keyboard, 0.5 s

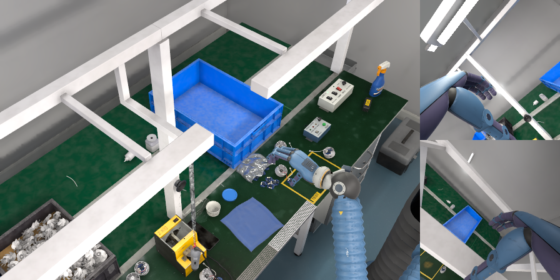R 513 720 1418, 0 100 0, -75 0 66, 116, tips 15 -27 139, 23 111 142, 6 111 142, -11 111 137. L 230 1137 940, -50 75 43, 57 66 -49, 83, tips 15 27 139, 23 -71 142, 6 -71 142, -10 -81 137. Camera 2543, 0 73 68, 100 0 0

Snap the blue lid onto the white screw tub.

L> a44 f137 w18 i8 j10
